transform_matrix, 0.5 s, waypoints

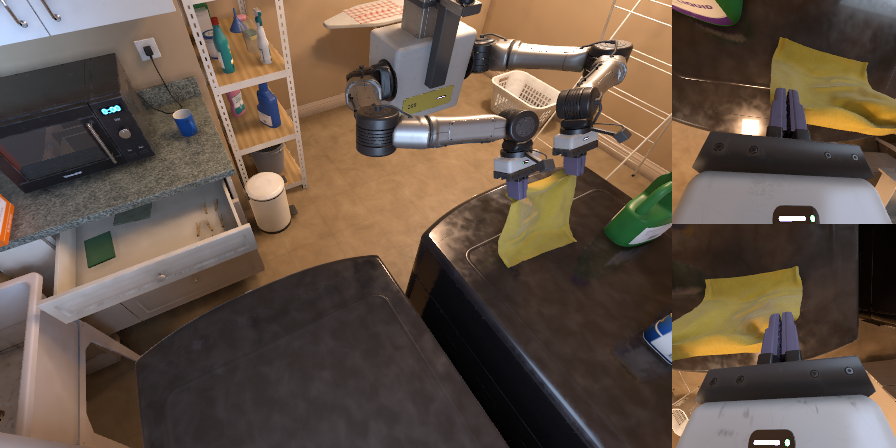R 589 -77 452, 50 0 -87, -1 -100 0, 2. L 590 118 454, 50 0 -87, 0 -100 0, 2. Base. Camera 944 -729 1088, -57 24 -78, 42 91 -3
right matrix: 0.866 -0.006 0.501 0.589 -0.004 -1.000 -0.004 -0.077 0.501 0.002 -0.866 0.452; gripper: 0.002
left matrix: 0.868 0.003 0.496 0.590 0.004 -1.000 0.000 0.118 0.496 0.002 -0.868 0.454; gripper: 0.002
base: 0.000 0.000 0.000

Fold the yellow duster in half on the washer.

right matrix: 0.821 -0.005 0.571 0.615 -0.002 -1.000 -0.005 -0.077 0.571 0.003 -0.821 0.499; gripper: 0.000
left matrix: 0.820 0.003 0.572 0.615 0.002 -1.000 0.003 0.118 0.572 -0.001 -0.820 0.500; gripper: 0.000
